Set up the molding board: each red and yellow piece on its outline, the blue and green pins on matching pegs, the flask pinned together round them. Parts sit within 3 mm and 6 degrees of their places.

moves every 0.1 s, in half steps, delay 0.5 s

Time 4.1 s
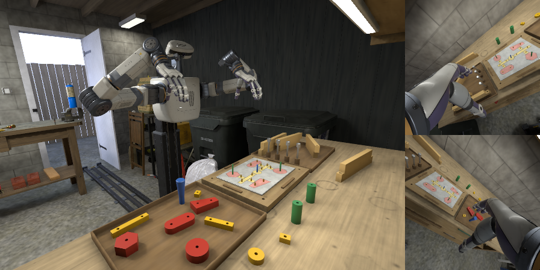C514 R475514453500600500572500431096t515488623i521606624m504606625r487607622l472604602e391515458 L556519505500600500428500569096t515512623i521394624m504394625r487393622l472396602e583501586

hold
B501500504
B504500516
B509500532
B514499547
B517499559
B519499568
B520497574
B520496575
B518496570
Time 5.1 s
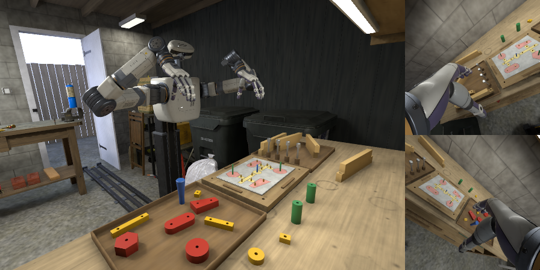C514 R484514453501600500576499435096t515488623i521606624m504606625r487607622l472604602e398515454 L561519510500600500424500565096t515512623i521394624m504394625r487393622l472396602e584501590

B516495563
B513495554
B509496540
B505497525
hold
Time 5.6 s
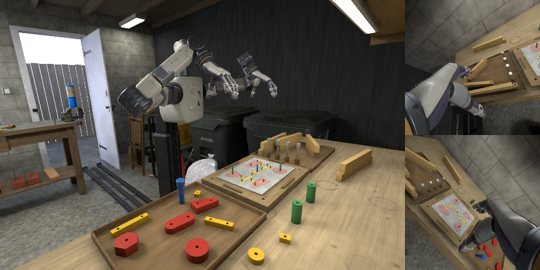C514 R524514458500600500590500456096t515488623i521606624m504606625r487607622l472604602e439515438 L585519532500600500410500544096t515512623i521394624m504394625r487393622l472396602e586501615

hold
hold
hold
hold
hold
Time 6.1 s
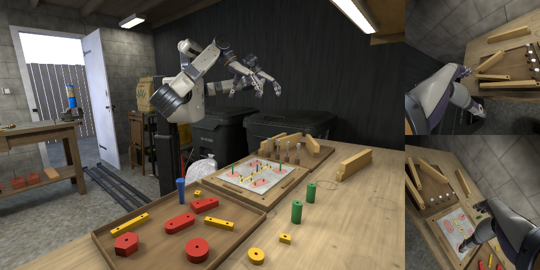C514 R546514465500600500596500470096t515488623i521606624m504606625r487607622l472604602e469515431 L595519547500600500404500530096t515512623i521394624m504394625r487393622l472396602e583501631

hold
Ri501500500r500487501l500497502
Ri502500500m501500500r500460494l502476507
Ri502500500m502500500r502440468l506444494
Rm502500500r503452451l507441464
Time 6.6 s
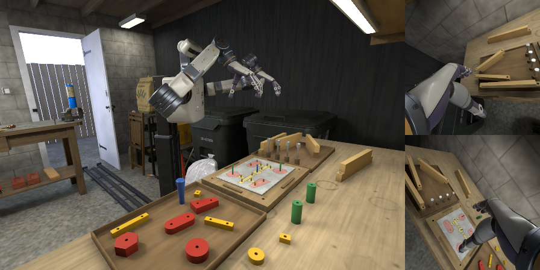C514 R546514465500600500595500470096t515488623i521606624m504606625r487607622l472604602e469515431 L594519547500600500405500530096t515512623i521394624m504394625r487393622l472396602e583501631

Rr502479456l504466454
Rr501496477l501494469
Rl500501488
Rt500502501i500497501m500498500r500500497l501500495
R494508493t500512501i500485501m500488500
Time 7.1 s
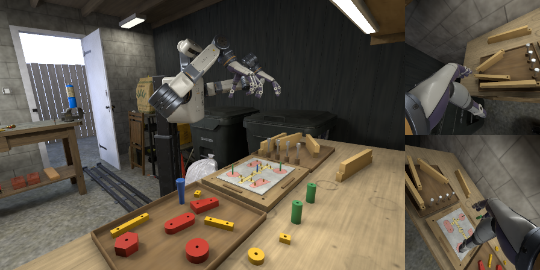C514 R546514465500600500595500470096t515488623i523605624m505606625r488550601l476558604e469515431 L594519547500600500405500530096t515512623i521394624m504394625r487393622l472396602e583501631

R487520485t500511501m500488500
R472538469t500513500i501490500m500488500
R460554455t500512500i501490500m500488500
R450566444t500513500i500489500m500488500
R447572440t500513500i500490500m500488500
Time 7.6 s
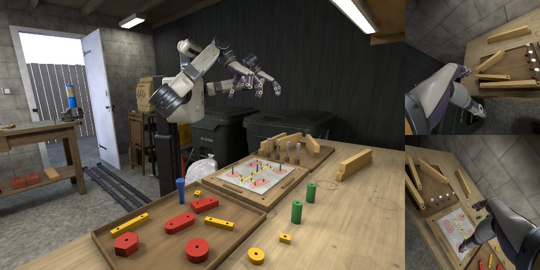C514 R546514465500600500595500470096t515490624i523603625m506605625r490540566l479539560e469515431 L594519547500600500405500530096t515512623i521394624m504394625r487393622l472396602e583501631

R445574439t500511500i500488500m500488500
R445574441t500510500i500493500m500488500e390442557
R447576438t500503500i500494500m500495500
R448578436t500502500i500497500m500497500
R446578435500502500500t500499500
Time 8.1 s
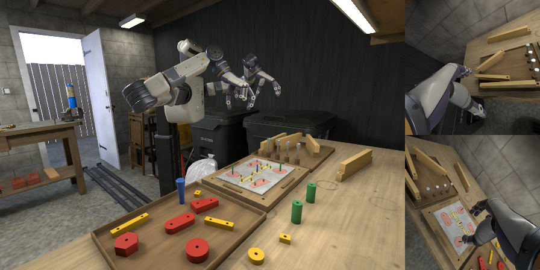C514 R537526454500600500595500470056t515511624i524581626m506583625r490540566l479539560e445511434 L594519547500600500405500530096t515512623i521394624m504394625r487393622l472396602e583501632

R447576438t501511498i499494498m500493498r500500499l500501499
R445576439t500502500i500498500m500499500r500501500l500501500
R445576439t500501500i500501500
R447574438t499497501r500500501
R446576437
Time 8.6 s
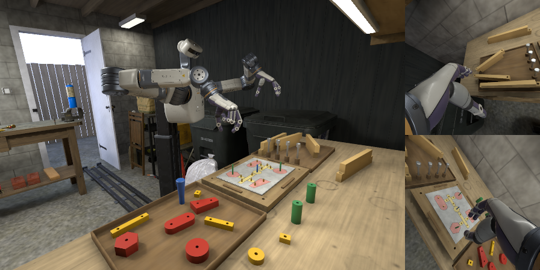C514 R523546439500600500595500470035t515521624i524571626m506571625r490540566l479539560e419497447 L594519547500600500405500530096t515512623i521394624m504394625r487393622l472396602e583501632

R446576437l500499500
R446576437
R450572442
R456568448
R468554463
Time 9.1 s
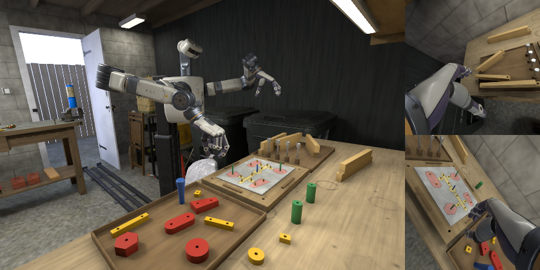C514 R510565423500600500595500470031t515524624i524569625m506569625r490540566l479540560e412493453 L594519547500600500405500530096t515512623i521394624m504394625r487393622l472396602e583501632

R481538478
R491520490
hold
R500502500
hold
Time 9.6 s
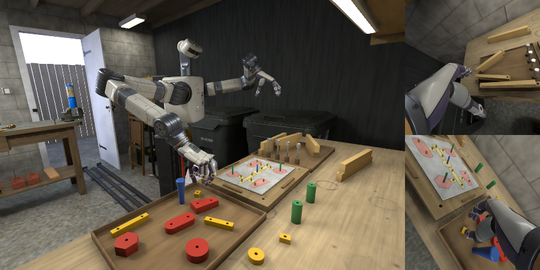C514 R497584409500600500595500470031t515523625i524570625m506570625r490540566l478539560e411498452 L594519547500600500405500530096t515512623i521394624m504394625r487393622l472396602e583501632

hold
hold
R501504502
R499510502
R499512502
R501512502
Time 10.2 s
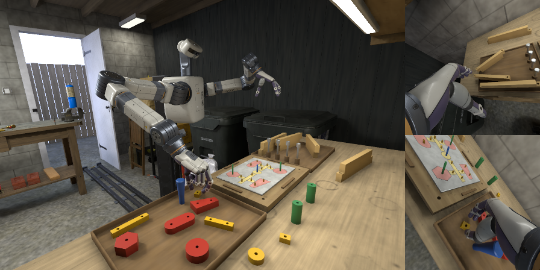C514 R495588407500600500595500469031t515523625i524570625m506570625r490540566l478539560e412500451 L594519547500600500405500530096t515512623i521394624m504394625r487393622l472396602e583501632

R501512502500498500500
R498512501
R500512500
R500512500
R500512500
R500512500
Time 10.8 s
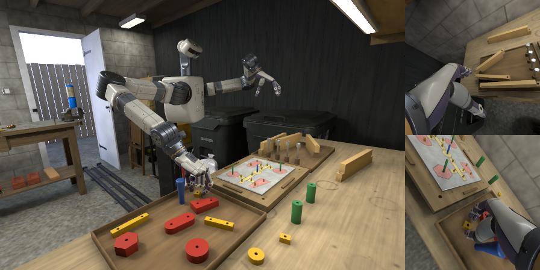C514 R495590407500600500595500470031t515523625i524570625m506570625r490540566l478539560e412501451 L594519547500600500405500530096t515512623i521394624m504394625r487393622l472396602e583501631

R500500500
R498500501t500501500
hold
hold
hold
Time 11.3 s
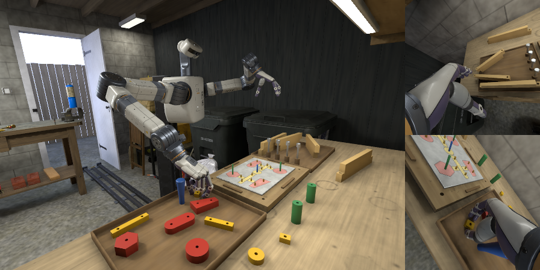C514 R495593407500600500595500470031t515523625i524570625m506570625r490540566l478539560e413502450 L594519547500600500405500530096t515512623i521394624m504394625r487393622l472396602e583501631

hold
Rt500504500i500497500m500496500
R502498499t500506500i500496500m500495500
Ri500496500m500495500
Rt500505500i500496500m500495500
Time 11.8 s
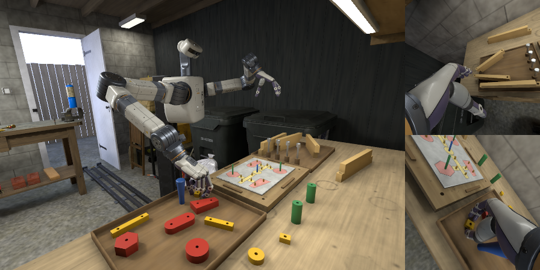C514 R495593407500600500596500470031t515524625i524570625m506570625r490540566l478539560e413502450 L594519547500600500405500530096t515512623i521394624m504394625r487393622l472396602e583501632

Rt500505500i500496500m500495500
Rt500505500i500495500m500495500
Rt500500499i500495500m500499500
Rt500506498i500498499m500497498r500500499
Rt501515495i499496498m500494497r500500497l501501498
Rt503523493i498493497m500491496
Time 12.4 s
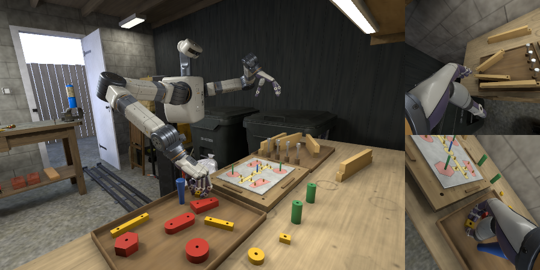C514 R495592407500600500596500470019t515530625i524565625m506563625r490540566l478539560e413502450 L594519547500600500405500530096t515512623i521394624m504394625r487393622l472396602e583501631

Rt503522492i498491497m499490496r500500497l501500497
Rr500500497l501500497
Rt502520493i499490497m499489495r500500497
Rr500500497l500500498
Rr500500497l500500498
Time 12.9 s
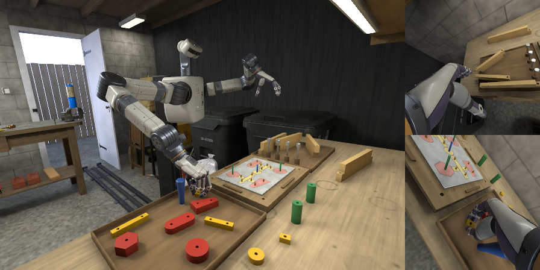C514 R495592407500600500596500470014t515532624i524562625m506561625r490540565l479539559e413502450 L594519547500600500405500530096t515512623i521394624m504394625r487393622l472396602e583501631

R500494500
R500482500r500501498l500501498
R509468502500494500500
R526454505500484500500
R549456511502468499500r500501498l500501499
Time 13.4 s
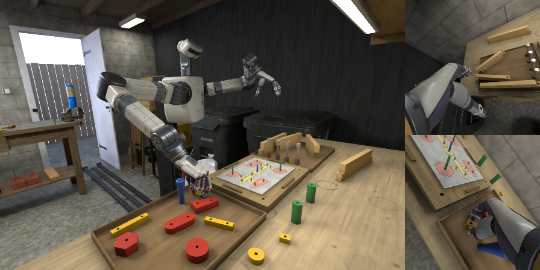C514 R495592407500600500596500470013t515534624i524562625m506561625r490540561l479539555e413502450 L594519547500600500405500530096t515512623i521394624m504394625r487393622l472396602e583501631

R572472517502454499500
R587486518500444500500
R591492519500442500500r499502499l500501499
R591492519500440500500
R590490522500440500500
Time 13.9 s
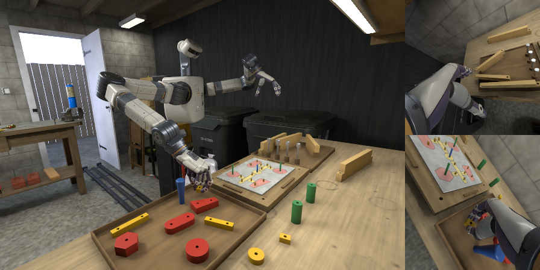C514 R497586408500600500597500475013t515534624i524562625m506561625r490541558l479540552e412501451 L594519547500600500405500530096t515512623i521394624m504394625r487393622l472396602e583501631

R588490522500442500500
R590490522500442500500
R585492519500446500500
R578496517500450500500
R560502514500460500500
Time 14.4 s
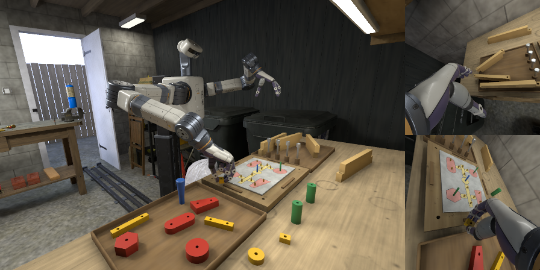C514 R518582412500600500598500522013t515534624i524562625m506561625r490543556l478542551e427509441 L594519547500600500405500530096t515512623i521394624m504394625r487393622l472396602e583501631

R536510508500476500500
R516512504500490500500
hold
hold
hold
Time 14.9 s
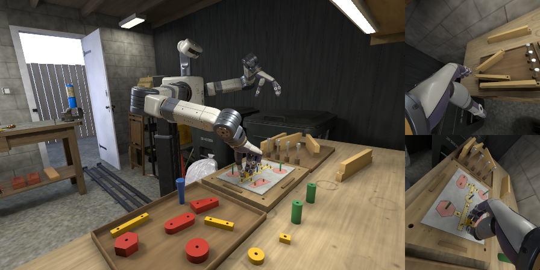C514 R540580417500600500576500565013t515534624i524562625m506561625r490543556l478542551e452515432 L595519547500600500405500530096t515512623i521394624m504394625r487393622l472396602e583501631

hold
R499502502500496500500
R497502503500494500500
R497502505500492500500
R499502504500492500500
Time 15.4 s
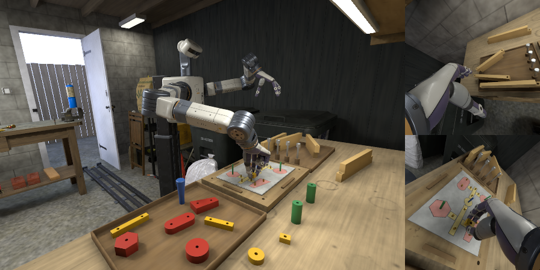C514 R545581419500600500568500573013t515534624i524562625m506561625r490543556l478542551e459517432 L594519547500600500405500530096t515512623i521394624m504394625r487393622l472396602e583501631

R499502504t501519493
hold
hold
hold
hold
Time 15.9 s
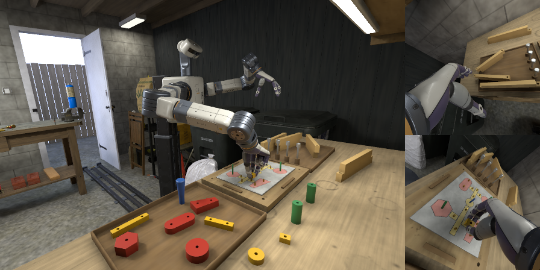C514 R544582419500600500565500576013t515534624i524562625m506561625r490543556l478542551e460517432 L594519547500600500405500530096t515512623i521394624m504394625r487393622l472396602e583501631

R500502500
R500504500
R500508500
R500510500
R500510500
R500510500
R500510500
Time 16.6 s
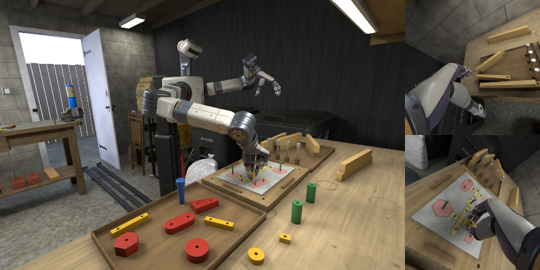C514 R544582420500600500564500577013t515534624i524562625m506561625r490543556l478542551e460517432 L594519547500600500405500530096t515512623i521394624m504394625r487393622l472396602e583501631

R500510500
R500510500
R500508500
hold
R500504500
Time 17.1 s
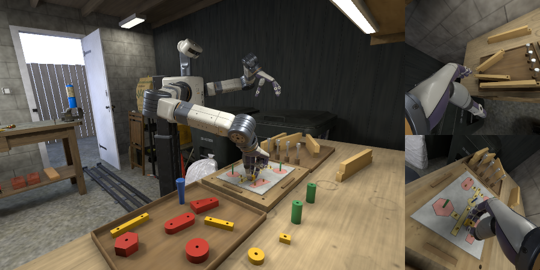C514 R544584420500600500564500577013t515534624i524562625m506561625r490543556l478542551e460517432 L594519547500600500405500530096t515512623i521394624m504394625r487393622l472396602e583501631

hold
hold
R499502498t501515495i499493497m500492497
R499500498t500505499i500497499m500497499
Rt500499500i500501500m500501500
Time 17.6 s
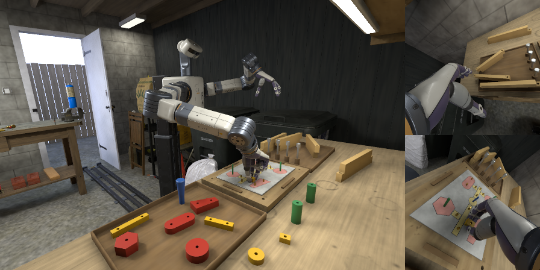C514 R544586420500600500564500577013t515533624i524562625m506561625r490543556l478542551e461518432 L594519547500600500405500530096t515512623i521394624m504394625r487393622l472396602e583501631

R500498500t500497500i500503500m500503500
R500492500t500496500i500505500m500505500
R500486500t500493500i500507500m500507500r500498504l500498503
R500480500i500504500m500505500r500499504l501497505
R500478500t501497500r500498507l500499503
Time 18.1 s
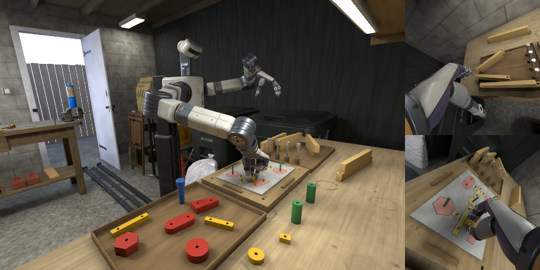C514 R544586420500600500564500577015t514532624i524562625m506561625r490543556l478542551e461518432 L594519547500600500405500530096t515512623i521394624m504394625r487393622l472396602e583501632

Rr500500504l501499505
Rr500500503
R501500502r500500502l501499504
Rr500500502
hold
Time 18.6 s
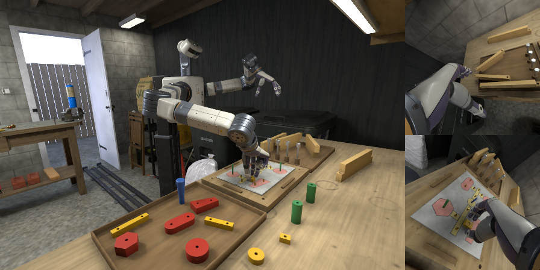C514 R544583420500600500564500577029t514525624i524569625m506569625r490542559l478540554e460517432 L594519547500600500405500530096t515512623i521394624m504394625r487393622l472396602e583501631

R501496496500502500500t500488500i500512500m500512500r500499501
R499490490500506500500t500484500i500516500m500516500r500499501
R497488476500518500500
R492494457500536500500
R486498437500550500500
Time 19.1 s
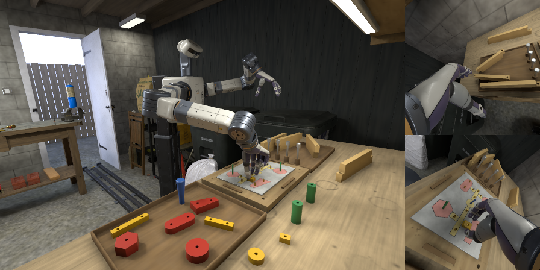C514 R544582420500600500564500577029t515525624i524569625m506569625r490541565l479539559e460517432 L594519547500600500405500530096t515512623i521394624m504394625r487393622l472396602e583501631

R485502427500558500500
R486502423500562500500
R486504423500562500500
R486502423498562499500
R486502423498562499500
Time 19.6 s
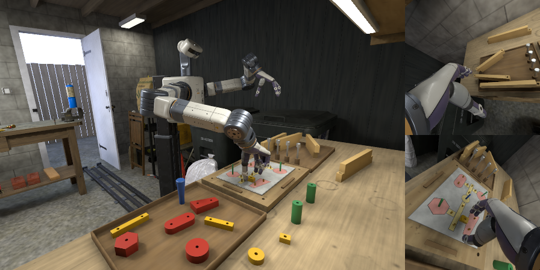C514 R543580412499600500579500561061t515509624i524585625m506585625r490540566l479539560e456516432 L595519547500600500405500530096t515512623i521394624m504394625r487393622l472396602e583501632

R483502422498562501500
R483504422500562500500
R486504423500564500500
R486504423498562501500
R486502423498562501500
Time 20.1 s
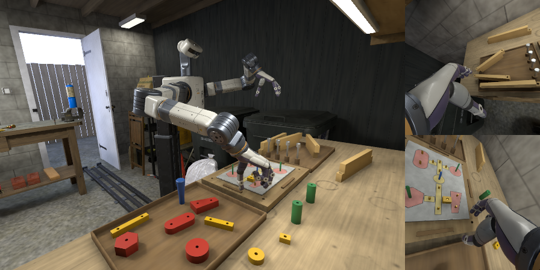C514 R539581394500600500599500516061t515509624i524585625m506585625r490540566l479539560e452516432 L595519547500600500405500530096t515512623i521394624m504394625r487393622l472396602e583501632

R486502423498562501500e520496496
R486504423498564501500e529496494
R488502422498562501500
R488504422498562501500
R488504422498562501500
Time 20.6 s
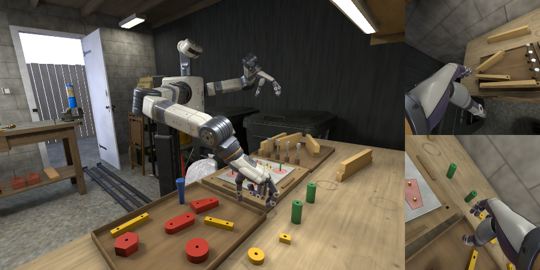C514 R535581374500600501593500462061t515509624i524585625m506585625r490540566l479539560e451516432 L594519547500600500405500530096t515512623i521394624m504394625r487393622l472396602e583501632

R486508425499560502500
R487518433499556502500
R492526450499540502500
R497532476499520502500
R500526492
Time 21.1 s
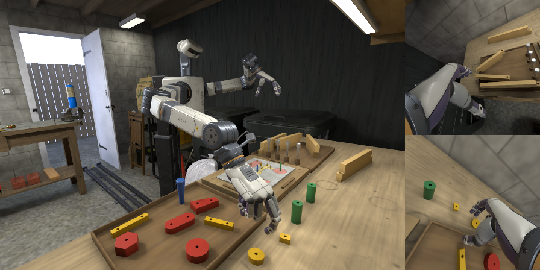C514 R532582354501600501559500419061t515509624i524585625m506585625r490540566l479539560e460516432 L594519547500600500405500530096t515512623i521394624m504394625r487393622l472396602e583501632

R498514499498502501500
hold
R501500502500500500500
hold
hold
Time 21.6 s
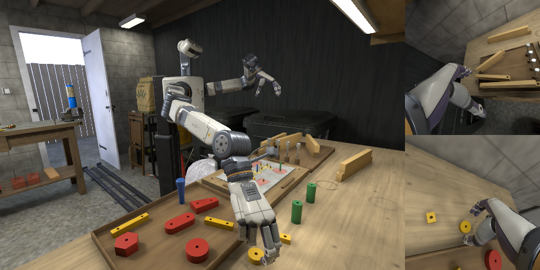C514 R530587342500600500528500404061t515509624i524585625m506585625r490540566l479539560e477521433 L595519547500600500405500530096t515512623i521394624m504394625r487393622l472396602e583501631

R499504502t500506500i500494501m500495500
R497510503
R497518503t500506500i500495500m500495500
R499524502t500504500i500495500m500495500
R501524502t500504500i500495500m500495500
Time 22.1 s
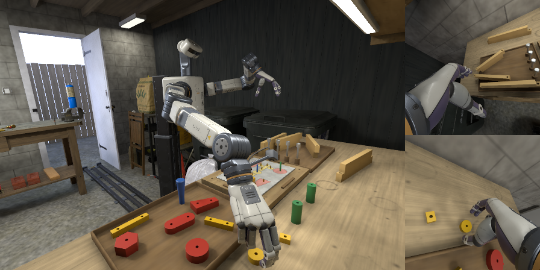C514 R530588342500600500528500404061t515509624i524585625m506585625r490540566l479539560e478522433 L595519547500600500405500530096t515512623i521394624m504394625r487393622l472396602e583501632

R500518500t500504500i500495500m500495500
R500508500t500504500i500494500m500495500
Rt500504500i500494500m500495500
Rt500504500i500494500m500495500
Rt500504500i500494500m500495500
